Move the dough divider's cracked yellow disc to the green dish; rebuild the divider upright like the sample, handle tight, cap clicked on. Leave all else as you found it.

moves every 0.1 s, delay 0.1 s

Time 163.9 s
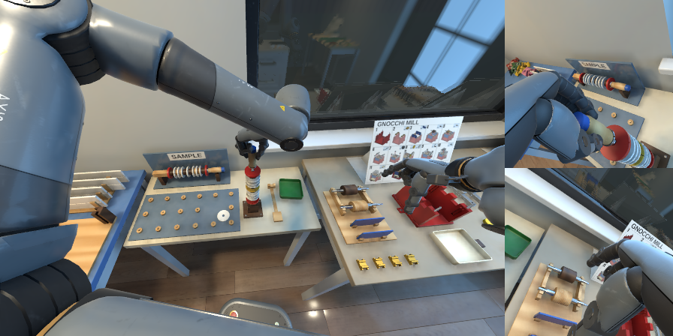C548 R599591317501600500515500599071t517487622i529605624m506544576r487541568e597492219 L498591351500600500588500453018t517471623i525436624m506436624r487458557e443505309 E508547

R495503503501501502500t500506502i499490502 L499493499
R487508507502502505500t500512502i499491501e528522498 L496484500500501500500
R476517514503505510500t500513501i499494500e544541502 L479484502500507500500
R465525521505507516500t500504500i500496500 L455492504500516501500e450491484
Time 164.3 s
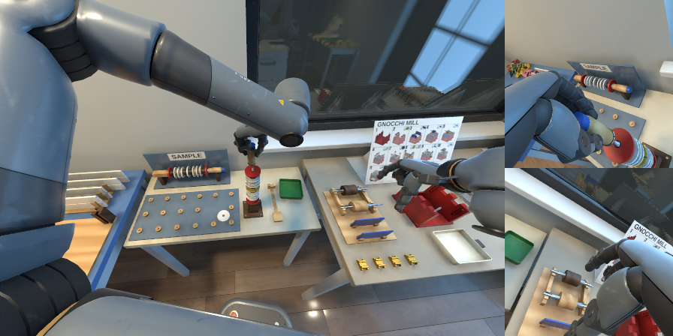C548 R593596321493600503519499598055t517498624i528595625m506544575r487541567e608502219 L494586351500600500586500449018t517471623i525436624m506436624r487458557e438503307 E508547

R456528524506508518500t500502499i500496500 L442506505500520501500e438499481
R451528523506508518500t500505501i499493501 L440519505500520500500e438509480
R449528520507509519500t500502500i500498500 L444533504500518500500e445517482
R450528517507509519500t500509500i499491500m500500499r500500499 L452542503500516500500e454524486
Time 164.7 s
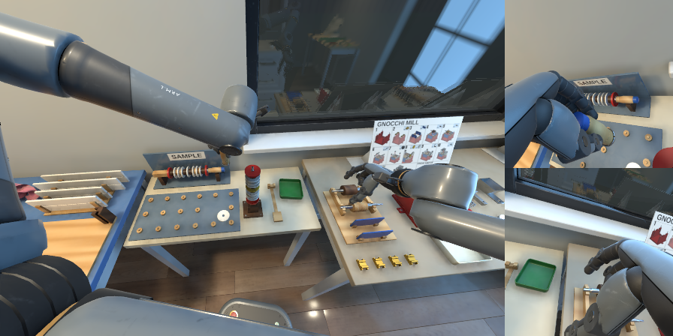C548 R573608331467593514532497595048t517502624i527589625m506544575r487541567e627541225 L470593353500600500567500426018t517471623i525436624m506436624r487458557e412506299 E508547

R448529513507509520500t501518500i499483500m500500497r500500497 L456547502500515500500e454538487
R444528509508510521500t500498500i500503500m500499500r500499500 L455549503500515500500e453545483
R442524504508510522500m500500501r500500501 L453549504500514500500e458543479
R440520499509510523500r500500502 L453549503501514500500e465537476
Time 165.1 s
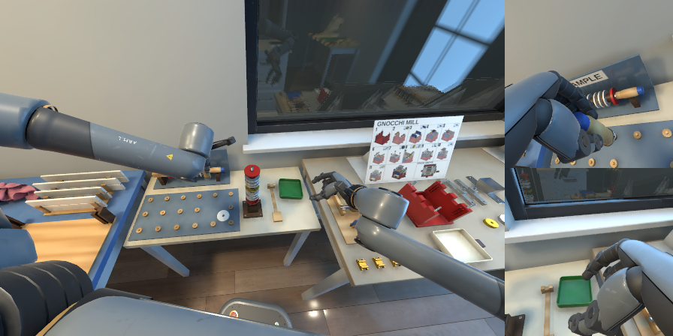C548 R551618335446579528544499590038t517509624i527584626m506543574r487540565e624572229 L453612354500600499551499414018t517471623i525436624m506436624r487458557e397518293 E508547

R443515495509511524500 L454549503501514500500e473528476
R447510492509512525500 L454548504501514500500e480524478
R453508498508510523500 L458549504501513500500
R457509509507508519500e436540487 L462550503501512500500
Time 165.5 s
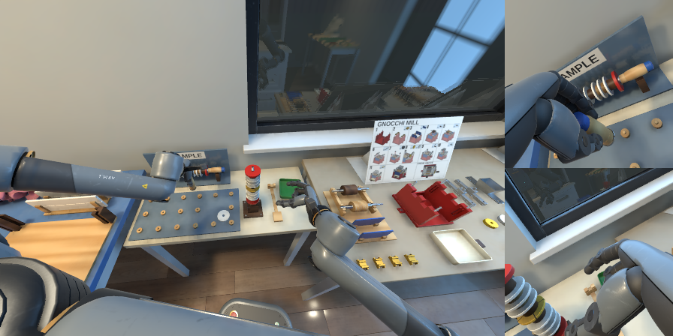C548 R524624335427548548559508581050t517502624i528591625m506544575r487540567e595611219 L431636355499600500529500404018t517471623i525436624m506436624r487458557e384534283 E508547

R464510515505506513500e447527497 L473549504500509499500
R474509515503504509500 L486549503500504499500
R487505510502502505500 L496542502
R496502504 L500532501
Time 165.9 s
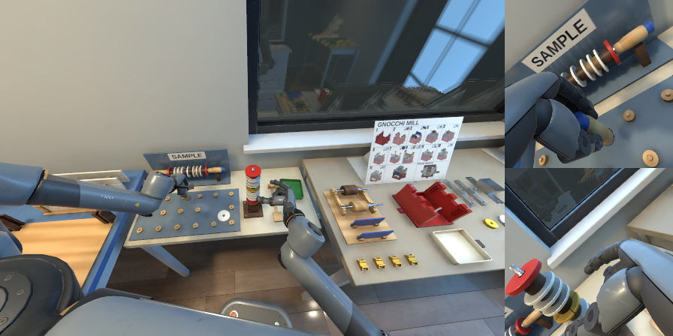C548 R513627340424535556562512577050t517501624i528591625m506544575r487540567e578619218 L424656355500600499520499402018t517471623i525436624m506436624r487458557e385543287 E508547

R500500499500500501500 L501518501
L501507500
hold
hold
